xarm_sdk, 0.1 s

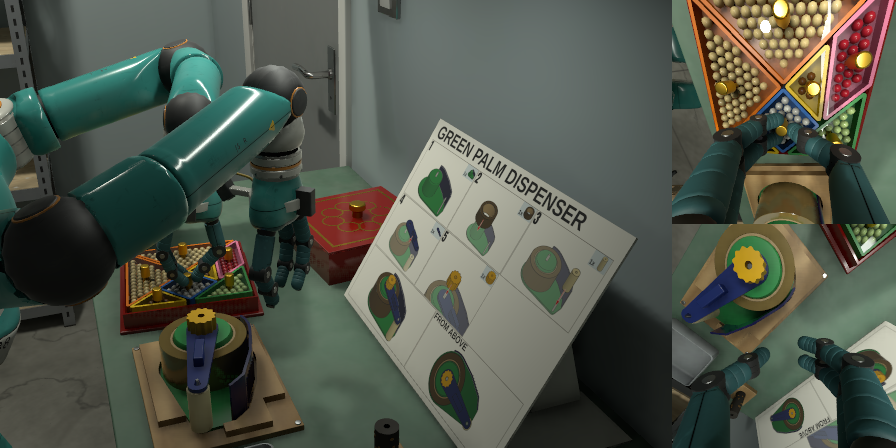R 540 -181 133, -1 -1 -100, 46 89 -1, 30, tips 0 -24 145, 12 23 147, -12 23 147. L 408 8 56, -10 0 -100, 99 10 -10, 2, tips 0 11 145, 12 -8 147, -12 -8 147. Base. Camera 535 -1021 603, 8 90 -42, 100 -9 -1
right.set_servo_cartesian([540.2, -181.0, 132.6, -179.5, -0.2, 152.6])
right.set_gripper_position(204)
right.move_thumb(0.0, -24.2, 145.5)
right.move_index(11.5, 23.0, 146.8)
right.move_middle(-11.5, 23.2, 146.6)
left.set_servo_cartesian([408.3, 7.7, 56.5, -174.4, -0.4, 95.7])
left.set_gripper_position(16)
left.move_thumb(0.0, 11.3, 145.4)
left.move_index(11.5, -8.2, 146.9)
left.move_middle(-11.5, -8.1, 147.1)
base.move(0.0, 0.0, 0.0)

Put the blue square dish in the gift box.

right.set_servo_cartesian([540.2, -181.1, 132.4, -179.5, -0.2, 152.6])
right.set_gripper_position(206)
right.move_thumb(0.0, -25.0, 145.4)
right.move_index(11.5, 23.4, 147.0)
left.set_servo_cartesian([408.3, 7.7, 57.5, -174.3, -0.4, 95.7])
left.set_gripper_position(0)
left.move_thumb(0.0, 10.8, 145.4)
left.move_index(11.5, -7.7, 146.9)
